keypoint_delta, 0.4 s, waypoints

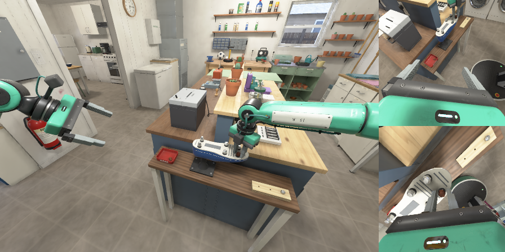R 218 428 429, 0 100 0, 61 0 -80, 25. L -275 245 359, 68 65 34, 16 32 -93, 110. Base. Camera 618, 0 55 83, 100 0 0

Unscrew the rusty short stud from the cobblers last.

R500501500520500508480499491 L501500500499500500499500500 B500501500
